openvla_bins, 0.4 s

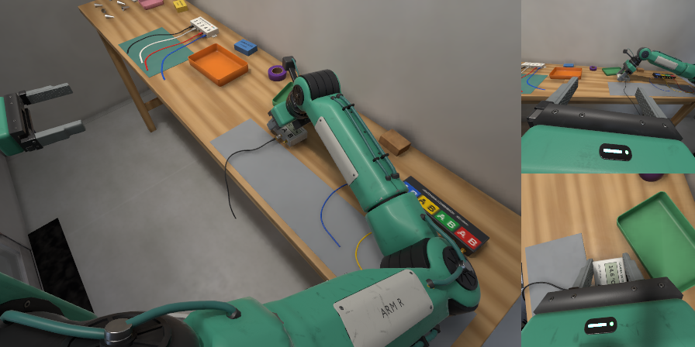R 54 -140 772, -26 10 96, 83 -48 28, 54. L -363 -126 559, 86 -39 34, 51 71 -49, 110. Camera 1339, -7 -60 -80

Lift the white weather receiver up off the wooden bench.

128 128 128 128 128 128 103 128 128 128 128 128 128 255
